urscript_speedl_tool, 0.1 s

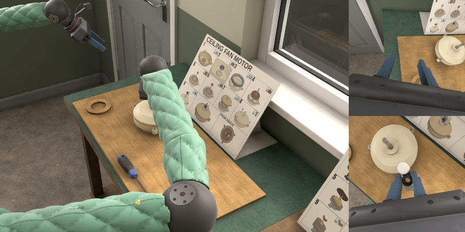R -49 776 1102, 6 91 41, 99 0 -15, 23. L -286 707 1423, 68 72 15, 22 -1 -98, 52. Base. Camera 936, 0 60 80, 100 0 0

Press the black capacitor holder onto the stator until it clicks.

speedl(in_tool([0.121, -0.028, 0.016, 0.31, -0.02, -0.65]), a=5) # right
rq_move(255) # right
speedl(in_tool([0.000, 0.000, 0.000, 0.00, 0.00, 0.00]), a=5) # left
rq_move(135) # left
set_base([0.000, 0.000, 0.00])
